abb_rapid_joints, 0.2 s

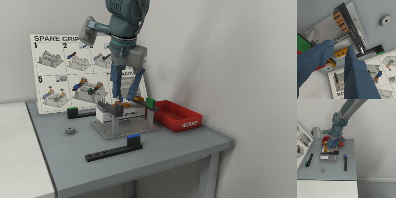R joints 37 50 88 29 25 -24, 618 -376 117, 37 -2 -93, 57 79 21, 27. Torso joints 301. Base. Camera -23 -195 280, 89 -38 -26, -39 -92 3
MoveAbsJ [36.8,50.5,88.3,29.1,25.4,-23.9], vmax, fine, tool0;
g_MoveTo 27.5;
Set_torso [301.5];
Set_base [0.0,0.0,0.0];

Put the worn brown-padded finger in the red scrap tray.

MoveAbsJ [38.4,47.3,94.7,42.0,22.7,-53.5], vmax, fine, tool0;
Set_base [0.1,0.0,0.0];
